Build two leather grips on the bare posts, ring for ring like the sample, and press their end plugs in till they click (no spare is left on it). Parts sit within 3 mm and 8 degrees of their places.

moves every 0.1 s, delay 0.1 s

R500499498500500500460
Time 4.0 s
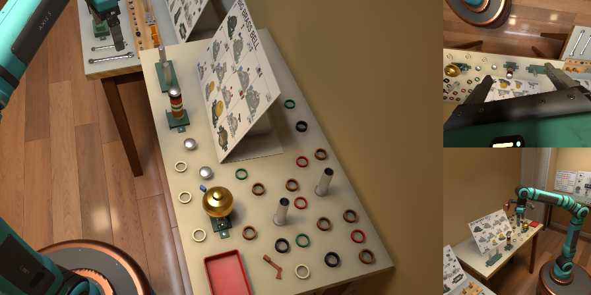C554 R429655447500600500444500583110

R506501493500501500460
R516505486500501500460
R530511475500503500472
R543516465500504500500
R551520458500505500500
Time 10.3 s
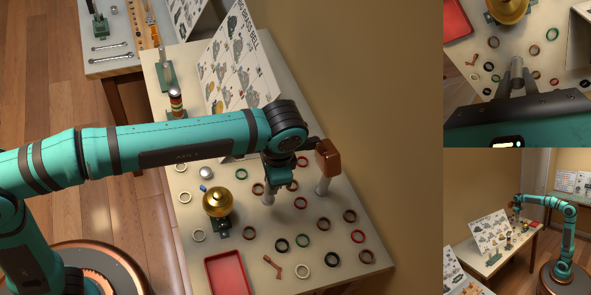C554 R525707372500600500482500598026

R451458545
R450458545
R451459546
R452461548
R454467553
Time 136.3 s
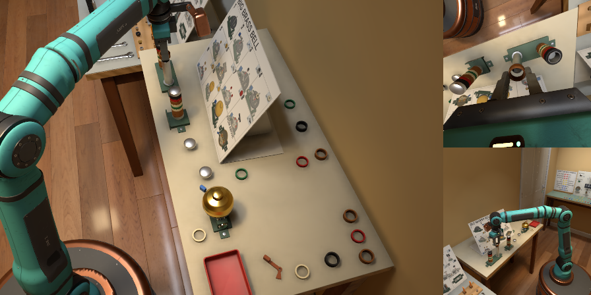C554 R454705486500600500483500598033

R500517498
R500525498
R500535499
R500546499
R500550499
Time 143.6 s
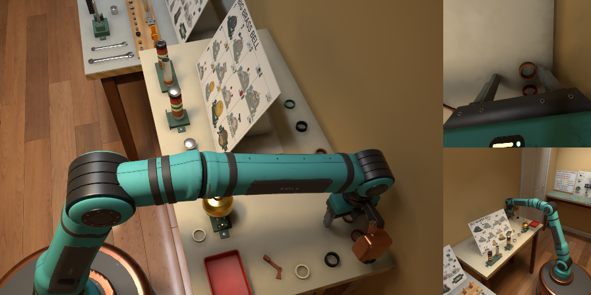C554 R576738362500600501596500528068

R499498501500500500460
R499498501500500499467
R498497501
R494487503
R488475506
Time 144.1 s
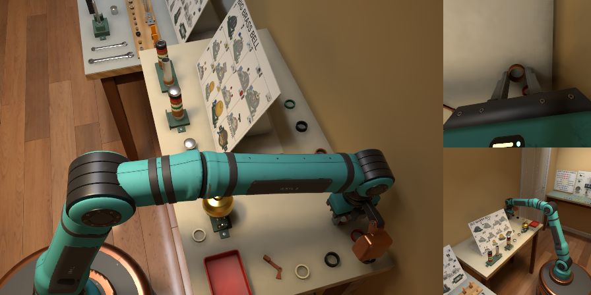C554 R576738362500600501596500528033

R477461512
R465453519
R455451524
R449452527
R447454529
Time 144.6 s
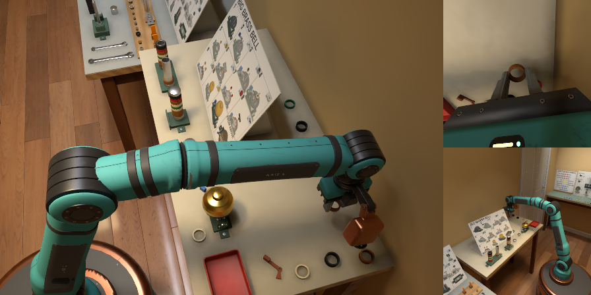C554 R567725367501600500596499528033

R446455530500499501500
R446455530500498501500
R446455530500495501500
R446455530500491501500
R445457532500487500500
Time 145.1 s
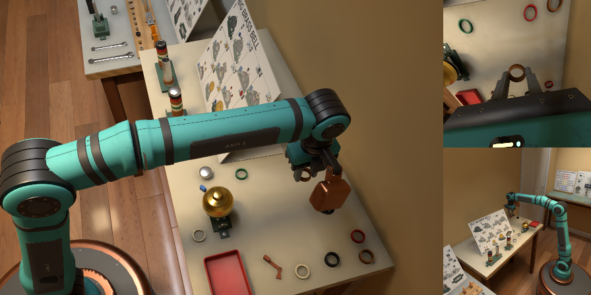C554 R546707379500600500596500529033

R444461535500484500500
R443467538500481500500
R443475542501480501500
R444482546501479501500
R445489549501478501500
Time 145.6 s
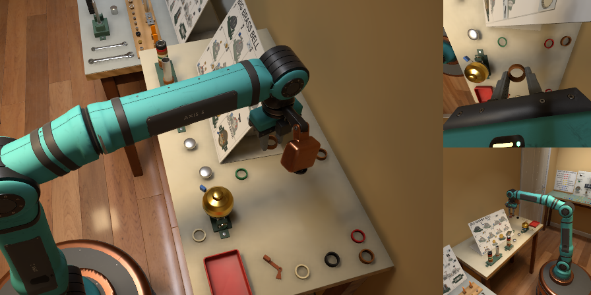C554 R525693394501600500587500549033

R445494551500477500500
R445497552500477500500
R445498553501476500500
R446499553501476500500
R447500553501476501500
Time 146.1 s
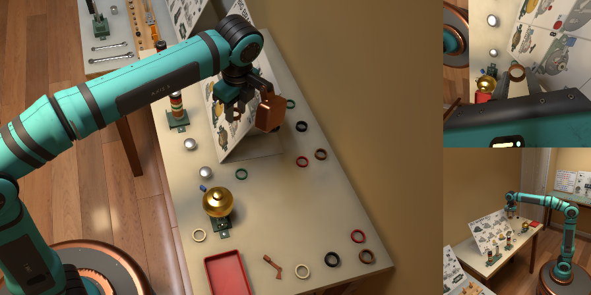C554 R504690414501600499568500573033

R448501554501476501500
R449503556501476501500
R452505558501475500500
R454507559501476500500
R458509561501476500500
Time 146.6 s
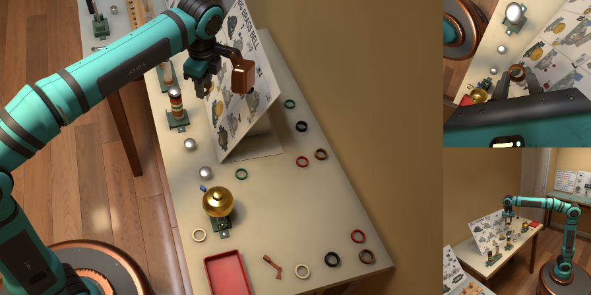C554 R484691436500600500540500592033

R460511562501477500500
R462513563501477501500
R462514564500478501500
R462515564500479501500
R463515563501481500500
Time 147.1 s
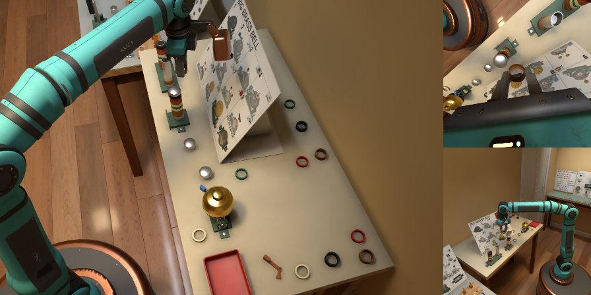C554 R468695460500600500509500600033

R467516556501483500500
R473517547501486500500
R480518535501489501500
R486518524501492501500
R492513513
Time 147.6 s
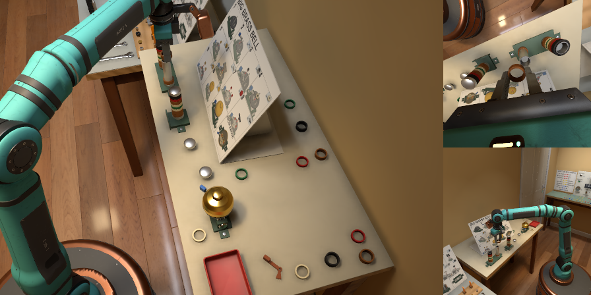C554 R456702482500600500486501599033

R496507506
hold
hold
hold
R501504499
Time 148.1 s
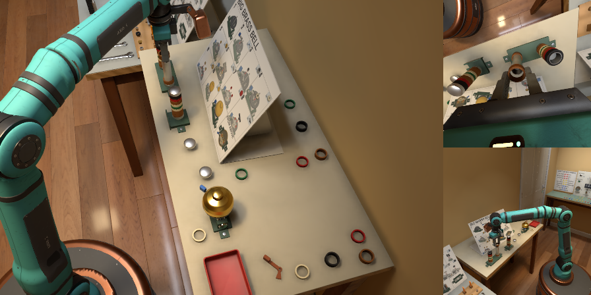C554 R454706486500600500482500598033

R502509499
R502513499
R501515499
R500521499
R500529499
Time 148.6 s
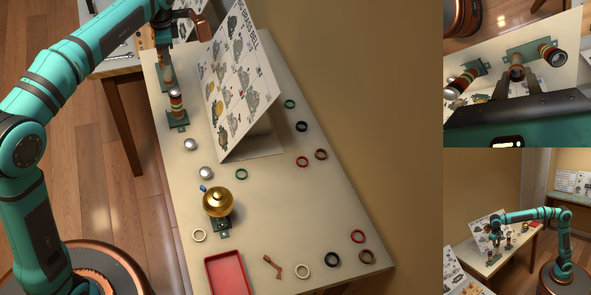C554 R455710486500600500482500598033

R500538499
R500543499
R500539498
R499531498
R499518498
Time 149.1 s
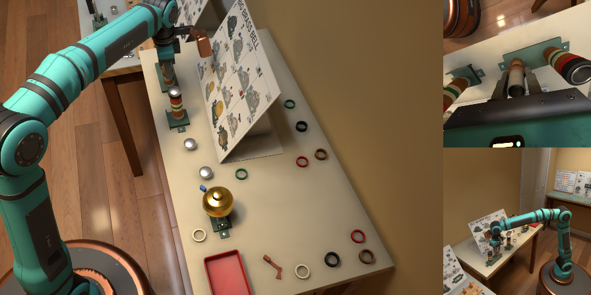C554 R455725486500600500482500598033

hold
hold
R500499499
hold
hold
R500499499500500500517
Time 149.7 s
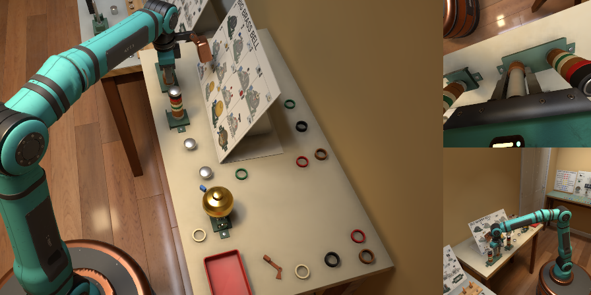C554 R455729486500600500482500598033

hold
hold
hold
R500491498
R500479498
R500462498
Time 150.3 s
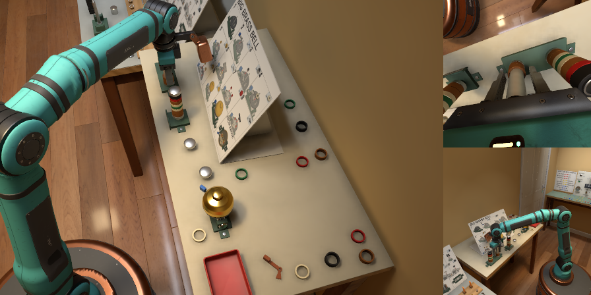C554 R455729486500600500482500598050

R500446499
R502437494
R508436485
R515443472
R524453458500501500500
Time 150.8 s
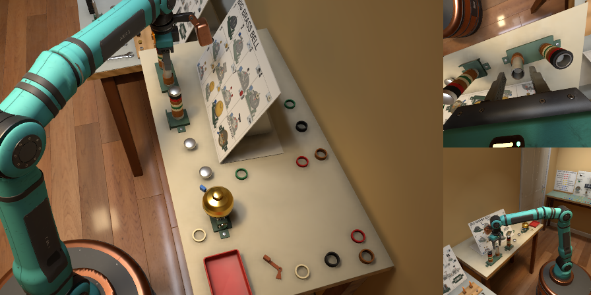C554 R455710485500600500482500598050

R529464448
R533471441
R533477437
R532482435500501499500
R531487432
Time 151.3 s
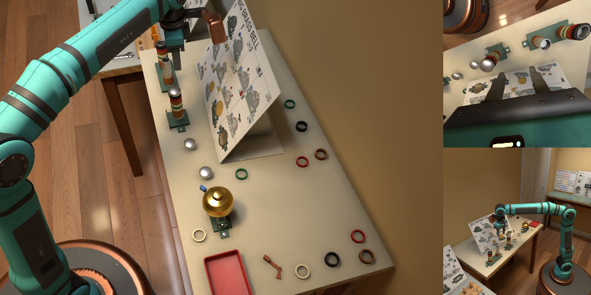C554 R466695465499600501483499599050

R529492431
R529495430499501500500
R528498430499501500500
R528499429
R527499429499501499500
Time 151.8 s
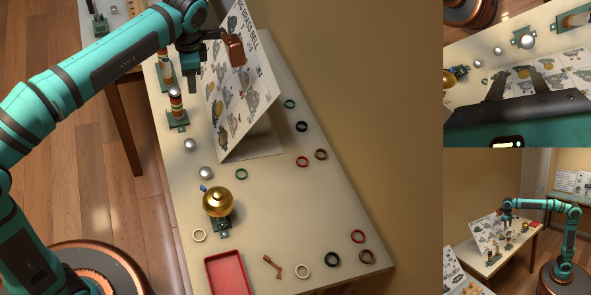C554 R478692439500600501485499599050

R527499429500502499500
R527499430
R527499430
R527500430499501500500
R527500430
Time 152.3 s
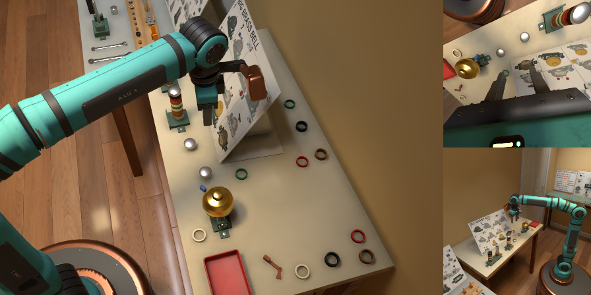C554 R488692411500600501487499599050

R527500430499501500500
R528501430499501499500
R529502430499502499500
R531505432
R534510434
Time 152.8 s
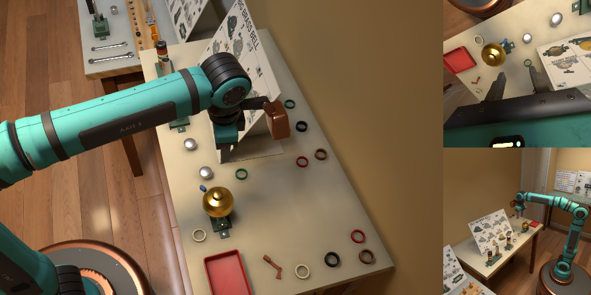C554 R499692384500600501488499599050

R538516439499501500500
R542522443
R544527447499501499500
R546530450499501499500
R546533451
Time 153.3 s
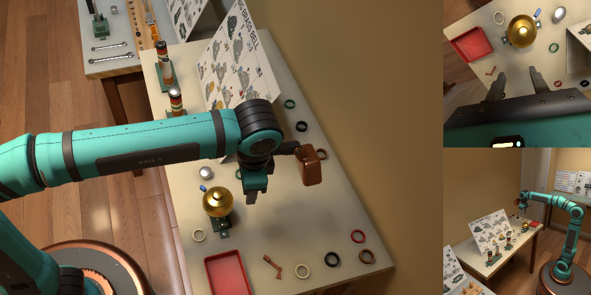C554 R514699360499600501490499599050

R547534453499501499500
R547535453
R547535454499501500500
R546537456499501500500
R543541459
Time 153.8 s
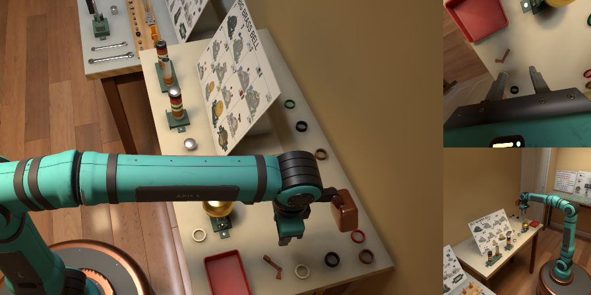C554 R532712341500600501491499600050

R535542466500501499500
R523538476
R512529487
R505517494
hold
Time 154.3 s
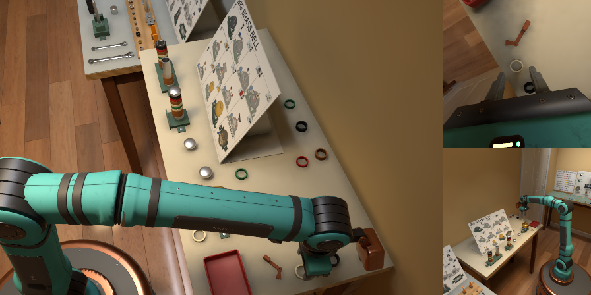C554 R545727328500600501492499600050

hold
hold
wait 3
R498499502
hold
R498498502
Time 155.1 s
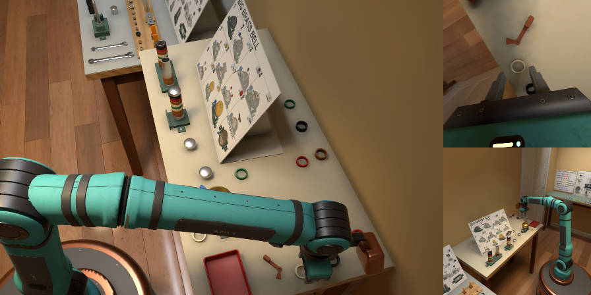C554 R546729327500600501492499600050

R498498501
hold
hold
R498508501
R498516501
R499523501
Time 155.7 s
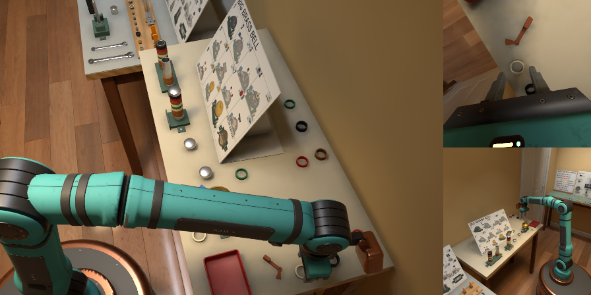C554 R545730328500600501492499600050

R499522500
R499516500
hold
hold
R499500500499500500460
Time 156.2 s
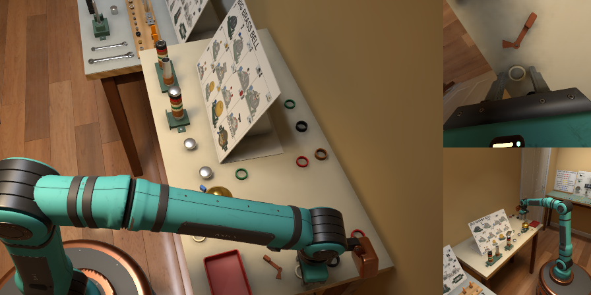C554 R545738328500600501492499600050

R499499500499500500460
R499498500500500500460
R499498500500500500490
R499496501500500500490
R498486503500500500490
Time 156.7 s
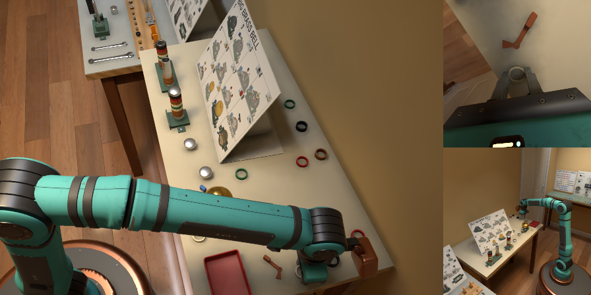C554 R545738328500600500492500600034

R498473508
R497456516
R497444526
R496437534500499500500
R496435539
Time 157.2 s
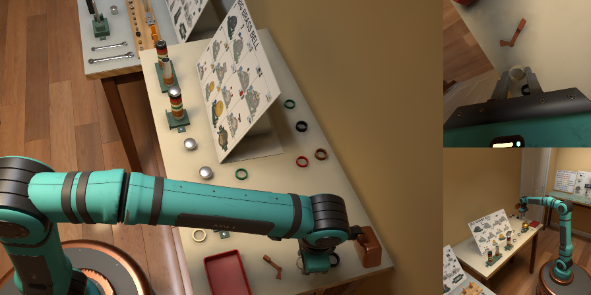C554 R545727332500600500492500600034

R496435540
R496436542500499500500
R495437542
R493438544
R488443547501499500500
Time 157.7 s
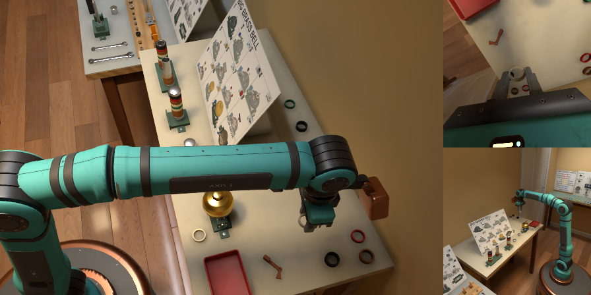C554 R544702348500600500491500600034

R481449551501499500500
R472460555
R464471558500499500500
R458483559500499500500
R454491559
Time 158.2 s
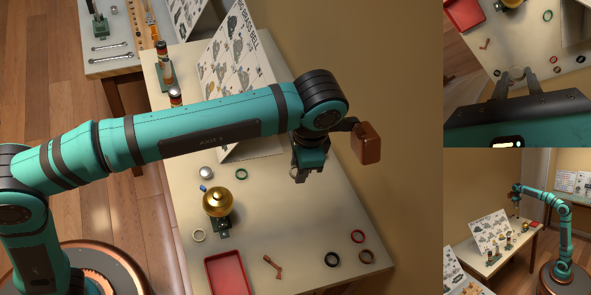C554 R537683368500600500490500599034

R451496559501498500500
R450498558
R450499558
R450499558501499501500
R451499558
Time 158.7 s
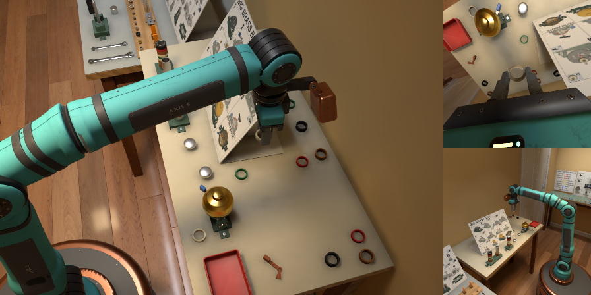C554 R519681391501600500488500599034

R451499558501499501500
R451499558501499500500
R451500558
R450500558500499500500
R451501558
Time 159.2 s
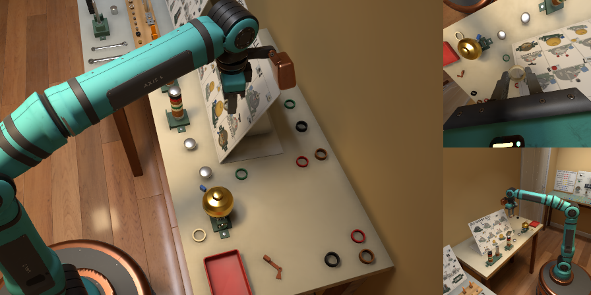C554 R501681415500600500487500599034

R452503559501498501500
R453506559
R455510560
R457514560501499500500
R459518561
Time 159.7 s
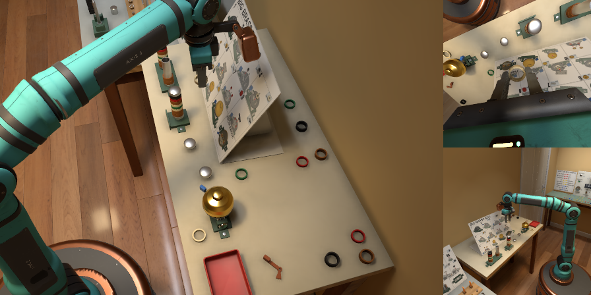C554 R482683438500600500485500599034

R461522561500499500500
R462524561
R463525561501499501500
R463526560501499501500
R464526559
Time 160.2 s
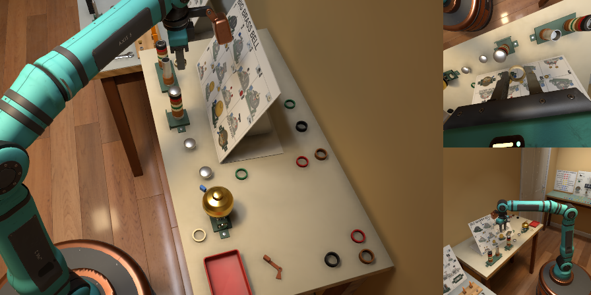C554 R467691463501600499484501599034

R468526552
R473525544501499500500
R481524532
R487521521
R492515511
